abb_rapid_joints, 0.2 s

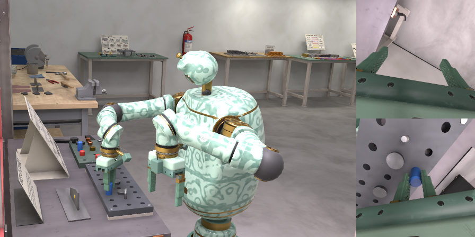R joints 93 10 -87 92 -133 112 -90, 463 14 69, 0 0 -100, 71 70 0, 23. L joints 113 81 -84 118 150 -133 107, 390 400 196, -1 0 -100, -34 94 0, 110. Torso joints 277. Base. Camera 819 1518 728, -37 -90 -25, -93 36 6
T_ROB_R: MoveAbsJ [93.4,9.9,-87.2,91.9,-133.0,112.2,-89.7], vmax, fine, tool0;
T_ROB_R: g_MoveTo 23.2;
T_ROB_L: MoveAbsJ [112.5,81.4,-84.4,117.7,149.7,-133.4,107.2], vmax, fine, tool0;
T_ROB_L: g_MoveTo 110.0;
Set_torso [277.1];
Set_base [0.0,0.0,0.0];

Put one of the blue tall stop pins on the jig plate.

T_ROB_R: MoveAbsJ [92.8,9.9,-86.9,92.0,-133.7,112.4,-89.8], vmax, fine, tool0;
T_ROB_R: g_MoveTo 0.0;
T_ROB_L: MoveAbsJ [112.6,81.4,-84.4,117.7,149.9,-133.6,107.3], vmax, fine, tool0;
